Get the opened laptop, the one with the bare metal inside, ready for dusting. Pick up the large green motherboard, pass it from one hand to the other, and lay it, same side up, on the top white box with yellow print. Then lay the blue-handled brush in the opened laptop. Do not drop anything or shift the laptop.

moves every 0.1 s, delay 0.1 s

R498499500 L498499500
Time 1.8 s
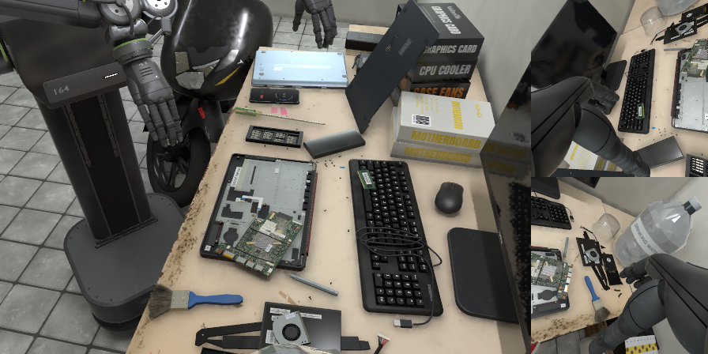C544 R451619407500600500556500417081t513490603i518589604m503590605r489590602l476588586e366557406 L521615486500600500444500583081t513510603i518411604m503411605r489410602l476412586e472585569

hold
Li501500500r500509501l500502501
Lm501500500r500536496l502520506
Li502500500m502500500r502554473l505545497
Lr502545457l506552473
Lr502521459l504534460
hold
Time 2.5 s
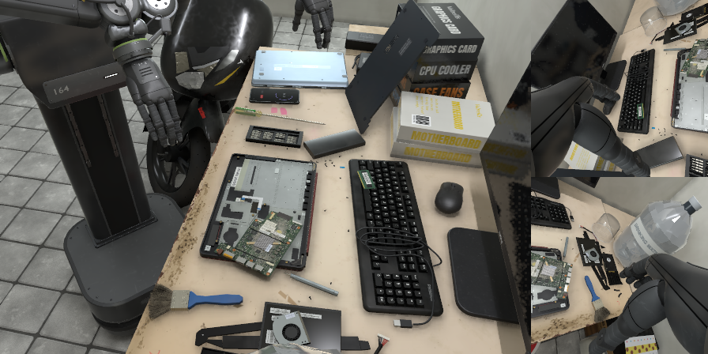C544 R451619407500600500556500417081t513490603i518589604m503590605r489590602l476588586e366557406 L521615486500600500444500583081t513510603i520411604m505411605r491466570l481464574e473585569

Ll500500487
Ll501500498
Rm500499500 Lr500500499l501500498
Ri498500500m500484499r500491501l500498501
Ri496500500m500463488r500464495l502480506 Ll500499498
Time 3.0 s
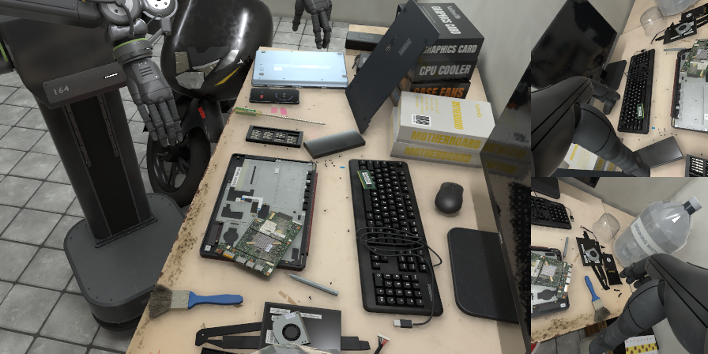C544 R451619407500600500556500417081t513490603i518589604m503589605r489590602l476588586e366557406 L521615486500600500444500583081t513511603i520411604m505411605r491466556l482468552e473585569

Ri496500500m501452468r502446473l505455497
Ri497500500m502464463r502456456l506448473
Rm502483472l504466460
Rm501496488
Rm500499494l500500487
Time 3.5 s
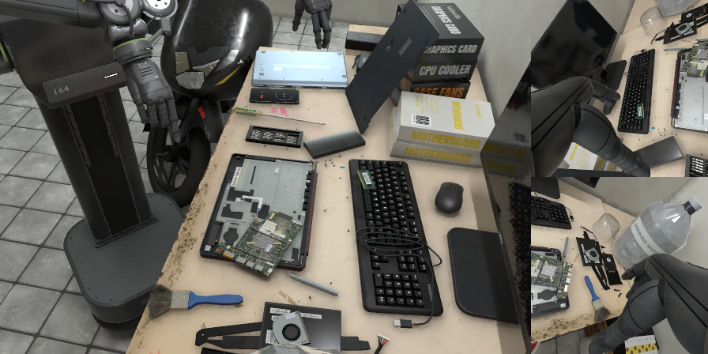C544 R451619407500600500556500417061t513490603i513589604m505537569r491533564l482532565e366557406 L521615486500600500444500583081t513511603i520411604m505411605r491466556l482467550e473585569

Rm500500496r500500495l500501495 Li500501500
R501503500500499500500t500506501i500495501 L502499500500501498500t500494501i500509501m500506500
R506508499500498499500t500509500i500490498 L506499498500502494500t500489501i500514501m500512500
R512515498501496499500t500512495i500488494 L513499496500504490500t500488501i500514501m500512500
R517522497501495498500t500513488i500487486 L519499493500506485500t500487500i500512500m500512500
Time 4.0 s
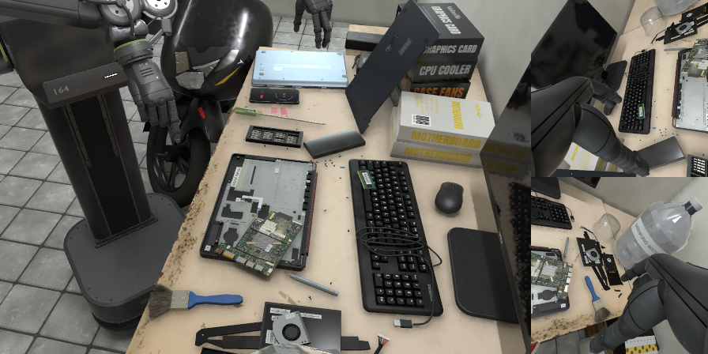C544 R452619407500600500557500418053t513495604i513583605m505537563r491533556l482533550e367557405 L521614486501600500444501583075t513505604i520420605m505416605r491466556l482467550e473585569

R522529496502493498500t500511488i500491489 L525499491499508482500t500488500i500511500m500512500
R526535495502492498500t500507498i500496499 L528499491499509479500t500487500i500511500m500512500
R529539495502490498500t500513498i501488497m500500498r500501498l500500499e526526492 L529499490500510477500t500494500i500505500m500511500
R531541495502490497500t500502497i500500499m500500499r500501500l501500500 L529499490500510476500t500496500i500504500m500505500
R532541494502490497500t500507497i501492496m500500499r500500499l501500499 L528499490501510476500t500497500m500503500
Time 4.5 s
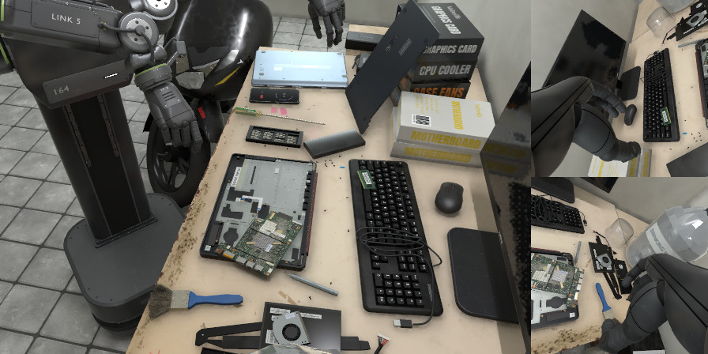C544 R462632405501600503565501424024t513514595i513564593m505537562r491534554l482533549e377567402 L533614482527596498456514589039t513487605i520437606m505436605r491466556l482467550e476588568

R532541494502490497500t500495497i499506499m500500501r500500501l500500501 L527498489501510476500t500496500
R533542494502489497500e525544489 L525498489501511476500t500496499i500503499m500503499
R533542494502489496500i499505500e524546490 L523498489502511476500t501487498i500507499m500507498r500500498l500500498
R533542494502490496500e524548492 L521497488503511477500t500499500i500499500m501500500r500499500l500501500
R532542494502490496500e523551494 L520497488503510477500t500502501m500498501r500500501
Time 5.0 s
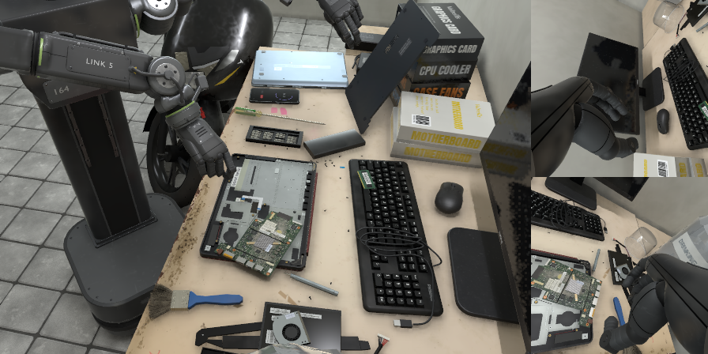C544 R474647403503600506574502433029t513511591i513568591m505537562r491534555l482533550e384579399 L544614478553585495473522594029t513481604i520441605m505440604r491466555l482467550e479590566

R533542495501490496500e522559495 L520497488503510477500r500500501l500500501
R533542494501490497500e520564498 L518498488503510477500
R532543494502490497500e519568502 L516498487504511477500
R530544494502491497500e519567507 L513497487504511477500
R526545495502492497500e517566513 L511497486505511477500
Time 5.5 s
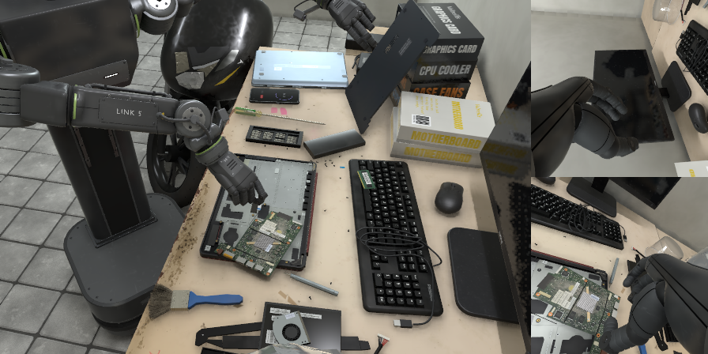C544 R488663401505599509583501444030t513510591i513568591m505537562r491534555l482533550e393600398 L553613473575566490493523597033t513483605i520438605m505438605r492466556l482467550e482593564

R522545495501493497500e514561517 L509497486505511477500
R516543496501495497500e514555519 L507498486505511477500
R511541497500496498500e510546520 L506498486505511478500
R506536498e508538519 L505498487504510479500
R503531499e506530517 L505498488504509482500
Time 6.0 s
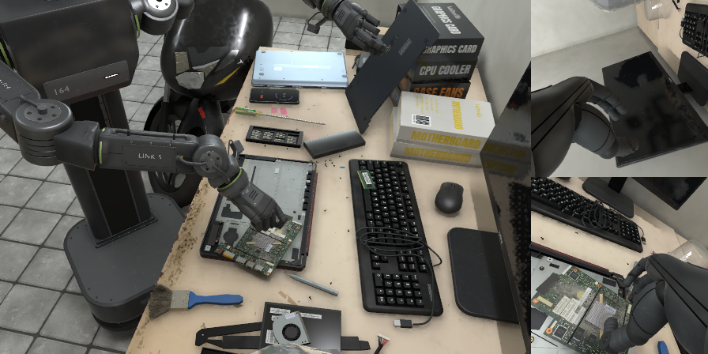C544 R497680400507599512588500452030t513510591i513568591m505537562r491534555l482533550e398623403 L558611467589542481514515598033t513483605i520438605m505438605r492466556l482467550e485596562

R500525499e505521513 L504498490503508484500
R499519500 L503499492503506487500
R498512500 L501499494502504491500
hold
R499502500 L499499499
